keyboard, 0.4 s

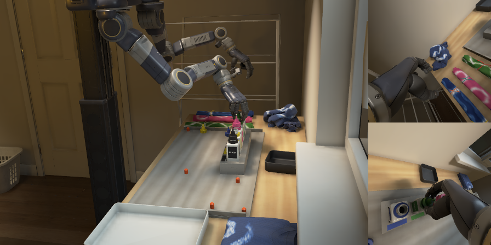R 198 528 1611, 0 100 1, 59 1 -80, 21, tips 11 29 123, 25 65 125, 7 66 125, -10 43 56, -22 41 51. L 268 447 2052, 0 100 0, -89 0 47, 60, tips 15 -9 124, 24 -84 125, 7 -84 125, -10 -40 66, -22 -39 60. Base. Camera 674, -2 32 95, 100 5 0

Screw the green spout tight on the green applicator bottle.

R> r1 e8 x15 thumb 1 0 -1
